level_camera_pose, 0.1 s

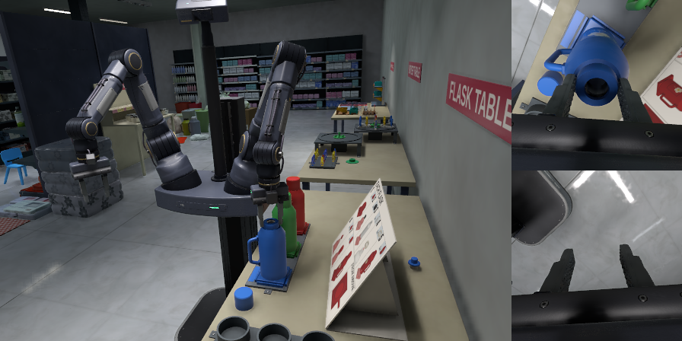R -549 383 1033, 0 100 0, -80 0 -60, 53. L 18 478 968, 0 100 0, 99 0 16, 49. Base. Camera 690, -2 30 95, 100 6 0
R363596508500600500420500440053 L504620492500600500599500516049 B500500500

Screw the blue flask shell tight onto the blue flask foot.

L505620492500600501599500516062
